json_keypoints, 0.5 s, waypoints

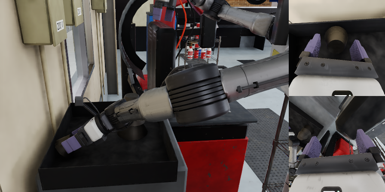R 542 -273 388, 15 6 -99, -36 -93 -11, 94. L 708 316 58, 82 27 -51, 20 -96 -18, 79. Base. Camera 336 876 467, 23 -90 -38, -97 -25 0
{"right": {"points": [524.6, -280.3, 506.5, 562.9, -219.8, 394.6, 521.8, -325.4, 381.5]}, "left": {"points": [609.9, 283.7, 118.8, 717.8, 267.8, 48.5, 698.2, 363.3, 66.7]}, "base": [0.0, 0.0, 0.000]}

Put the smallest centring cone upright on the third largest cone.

{"right": {"points": [524.6, -280.1, 506.8, 562.9, -219.6, 394.9, 521.8, -325.2, 381.8]}, "left": {"points": [635.6, 331.7, 118.4, 731.7, 278.4, 49.2, 721.0, 375.3, 30.9]}}
